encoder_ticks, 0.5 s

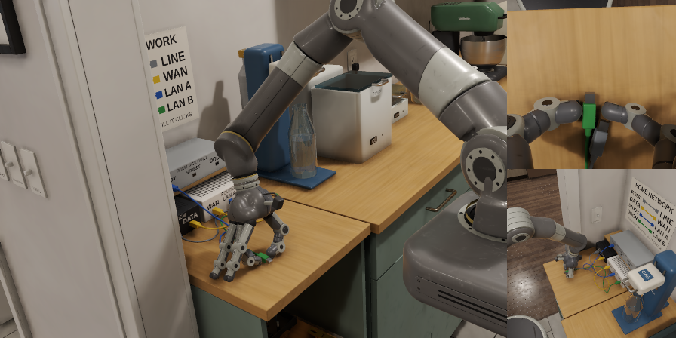R joints 17 52 30 96 -37 64 -83, 552 85 6, -29 10 -95, 7 99 8, 22, tips 0 -23 157, 30 125 157, 0 22 160, -30 122 159. Torso joints 847. Base. Camera -203 773 662, 68 -62 -38, -70 -71 -10
2239,2644,2395,3144,1623,2772,1101,22,0,-23,157,30,125,157,0,22,160,-30,122,159,847,0,0,2048

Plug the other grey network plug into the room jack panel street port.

2239,2646,2395,3143,1624,2771,1100,9,0,-18,158,30,124,157,0,13,160,-30,125,157,846,0,0,2048
